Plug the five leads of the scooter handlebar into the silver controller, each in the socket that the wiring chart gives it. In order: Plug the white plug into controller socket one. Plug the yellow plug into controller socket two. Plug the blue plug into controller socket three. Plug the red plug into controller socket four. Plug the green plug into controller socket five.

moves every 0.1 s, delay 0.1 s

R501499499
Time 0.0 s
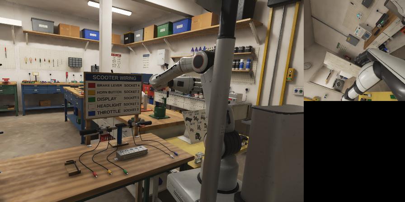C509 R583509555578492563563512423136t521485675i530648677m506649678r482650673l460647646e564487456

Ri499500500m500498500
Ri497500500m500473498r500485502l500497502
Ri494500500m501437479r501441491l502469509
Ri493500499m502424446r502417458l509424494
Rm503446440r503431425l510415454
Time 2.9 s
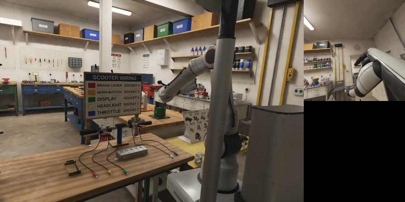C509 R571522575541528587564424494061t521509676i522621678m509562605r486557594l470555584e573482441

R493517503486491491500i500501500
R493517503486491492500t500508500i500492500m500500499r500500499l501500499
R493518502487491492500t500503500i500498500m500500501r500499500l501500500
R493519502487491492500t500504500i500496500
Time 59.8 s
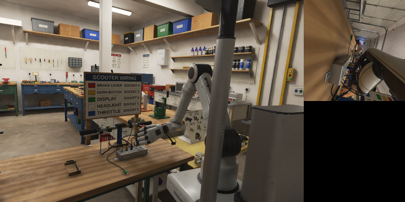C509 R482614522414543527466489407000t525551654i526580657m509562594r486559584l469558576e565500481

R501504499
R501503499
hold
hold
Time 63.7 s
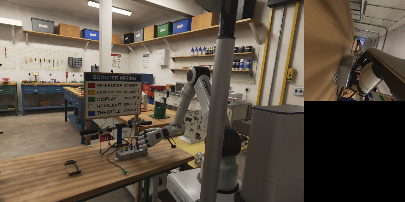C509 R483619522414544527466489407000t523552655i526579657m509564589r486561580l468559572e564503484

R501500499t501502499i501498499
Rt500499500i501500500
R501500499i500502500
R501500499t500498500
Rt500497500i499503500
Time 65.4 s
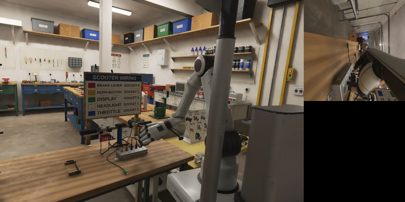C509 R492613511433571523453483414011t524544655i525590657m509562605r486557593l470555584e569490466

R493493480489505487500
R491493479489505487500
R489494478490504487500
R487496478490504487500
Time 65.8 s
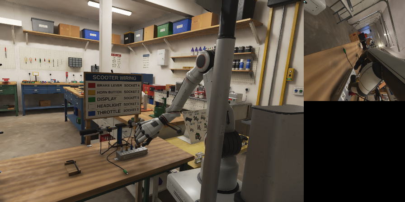C509 R490611502451586515442481421011t524544655i525590657m509562605r486557594l470555584e568486456

R486498477489505487500
R484499477489505487500
R484500477489505487500
R484502477490505487500
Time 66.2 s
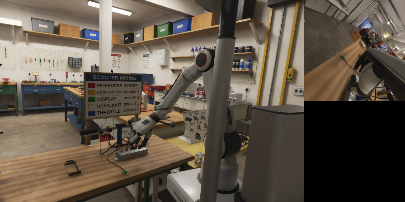C509 R485611491472596504432483429011t524544655i525590657m509562605r486557594l470555584e565486452

R483504477489505487500
R483505479489505488500
R484507480489505488500
R485508482490505488500
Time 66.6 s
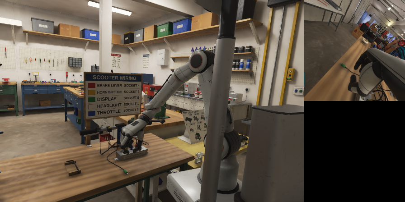C509 R478613481493599490424488436011t524544655i525590657m509562605r486557594l470555584e558488454

R486510483490505487500
R488511486489505487500
R491512489489505488500
R494514492490505488500
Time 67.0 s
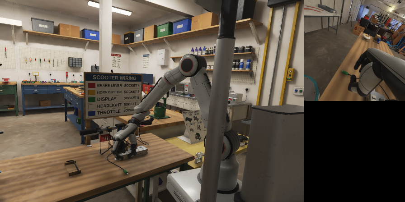C509 R473618472512596475418496444011t524544655i525590657m509562605r486557594l470555584e548493458

R496514495491505488500
R499508498494503493500
hold
R501499500
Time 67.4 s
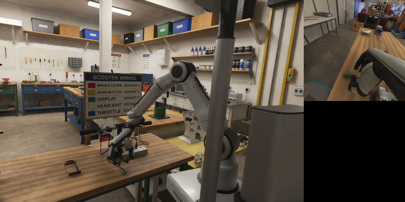C509 R472623469527588462414504449011t524544655i525590657m509562605r486557594l470555584e540500464

hold
R501500499
R505505494
R508512489
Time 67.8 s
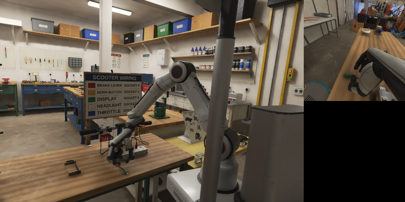C509 R471623469526589461414503449011t524544655i525590657m509562605r486557594l470555584e540500464

R509517488500501500500
R507518491
R505514495
R503510498
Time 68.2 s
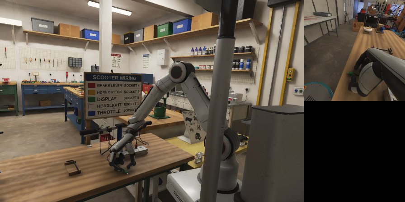C509 R474630465526588461414503450011t524544655i525590657m509562605r486557594l470555584e539500464

hold
R501502500
Rt500505500i500496501
hold
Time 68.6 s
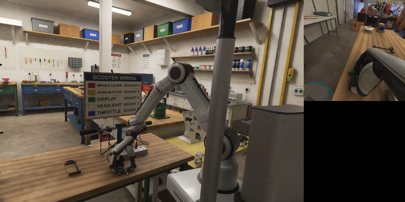C509 R475632464525589461414503450010t524544654i525589656m509562605r486557594l470555584e538501465

Ri500496501
Rt500503500i500496500
Ri500496500
Rt500502500i500496500
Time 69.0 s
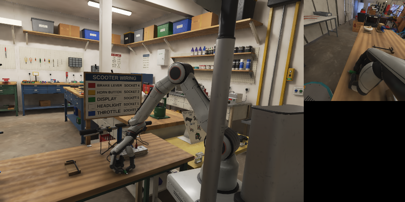C509 R474633465525589461414503450003t525549654i526584656m509562605r486557594l470555584e538501465

Rt500503501i500496501
Rt499503500i500496501
Rt499499500i499500500
Rt500501499i500499499m500500499r500500499l500500499
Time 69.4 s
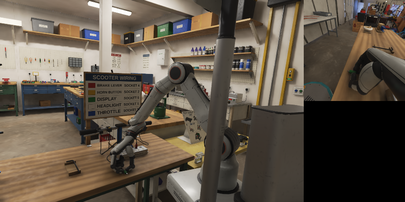C509 R474632465525589461413503450000t525551655i526581657m509562605r486557594l470555584e538501465

Rt500503498i500497498m500500495r500500496l501500496
Rt501504498i501496498l501501496
Rt500504498m500500495r500500496l501501496
Rt500505499i501496499m500500496r500500496l501501496
Rt500504499m500500496r500501496
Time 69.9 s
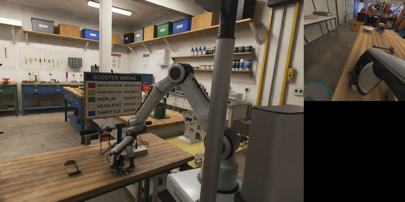C509 R475633465525589461413503450000t525551653i526581655m509562600r486557589l470556580e538501465

Rm500500496r500501496l500501497
Rt500504499i500495499m500500496r500501496l500501497
R502498499m500500496r500501496l500501497
R502493499m500500496r500501497l500501497
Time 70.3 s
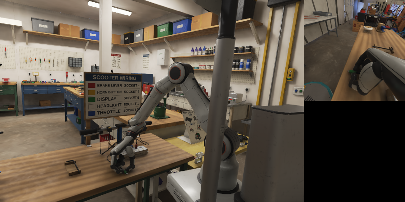C509 R475633465525589461413503450000t525552654i526580655m509562594r486558584l470557576e538501465

R503486501501499500500m500501497r499501497
R503478503502499502500t500503499i500498499m500502498r499502498l500501499
R505475506504498506500m500501501r499502500l501500501
R507474509508496510500t500502499m500500503r500501502
